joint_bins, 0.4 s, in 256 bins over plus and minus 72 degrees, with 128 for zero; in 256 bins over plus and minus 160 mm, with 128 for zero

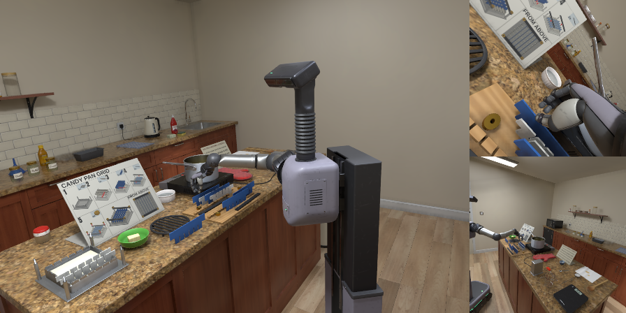R joints 148 105 38 95 -127 -61 38, 447 -545 91, 8 -6 -99, 79 -60 10, 9, tips 13 28 104, 20 50 105, 5 50 105, -8 34 55. Torso joints 827. Base. Camera 355 995 657, -7 -96 -26, -99 9 -8

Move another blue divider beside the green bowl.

127 128 124 127 126 133 130 27 128 128 128 128 128 128 128 128 128 128 128 128 128 128 128 128
